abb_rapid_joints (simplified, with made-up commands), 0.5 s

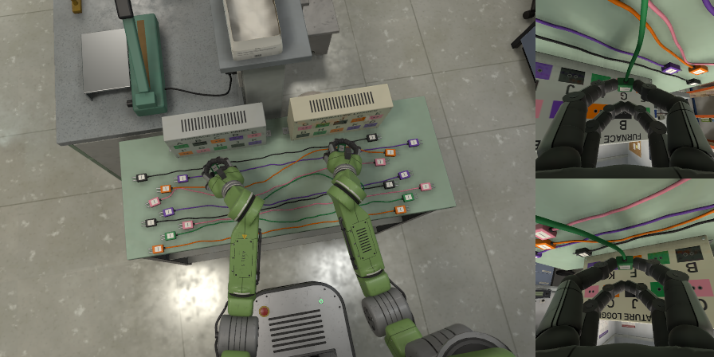R joints -10 -21 60 74 2 -84 -37, 616 -195 934, 69 -25 -68, 33 94 0, 17, tips 18 -16 146, 18 17 146, -18 5 145, -18 -5 145. L joints -13 -22 65 67 -3 -86 -29, 616 190 934, 66 30 -68, -41 91 0, 17, tips 18 17 146, 18 -16 146, -18 -4 147, -18 5 147. Torso joints 702. Base. Camera 280 91 2014, 25 -4 -97, -17 -99 0
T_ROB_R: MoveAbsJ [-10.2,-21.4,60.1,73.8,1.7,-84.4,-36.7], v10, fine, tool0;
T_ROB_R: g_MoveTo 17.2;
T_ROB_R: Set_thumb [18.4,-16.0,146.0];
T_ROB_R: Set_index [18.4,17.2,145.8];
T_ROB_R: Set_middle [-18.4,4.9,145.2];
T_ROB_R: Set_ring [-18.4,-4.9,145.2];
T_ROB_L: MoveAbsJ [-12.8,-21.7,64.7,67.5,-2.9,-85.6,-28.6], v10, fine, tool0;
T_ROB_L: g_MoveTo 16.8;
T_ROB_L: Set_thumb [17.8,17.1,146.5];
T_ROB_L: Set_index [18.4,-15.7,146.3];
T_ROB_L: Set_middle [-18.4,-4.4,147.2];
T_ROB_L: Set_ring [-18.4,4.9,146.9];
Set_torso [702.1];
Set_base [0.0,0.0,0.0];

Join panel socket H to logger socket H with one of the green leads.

T_ROB_R: MoveAbsJ [-9.2,-19.3,57.2,72.1,10.9,-75.0,-56.0], v150, fine, tool0;
T_ROB_R: g_MoveTo 2.5;
T_ROB_R: Set_thumb [18.4,7.0,135.0];
T_ROB_R: Set_index [18.4,-16.8,127.8];
T_ROB_R: Set_middle [-18.4,-26.1,125.2];
T_ROB_R: Set_ring [-18.4,26.1,125.2];
T_ROB_L: MoveAbsJ [-5.9,-22.2,62.3,68.2,12.8,-72.6,-59.7], v80, fine, tool0;
T_ROB_L: g_MoveTo 1.9;
T_ROB_L: Set_thumb [18.0,-8.7,133.7];
T_ROB_L: Set_index [18.4,18.7,126.5];
T_ROB_L: Set_middle [-18.4,31.0,121.8];
T_ROB_L: Set_ring [-18.4,-30.3,122.6];
Set_base [0.1,-0.1,0.0];
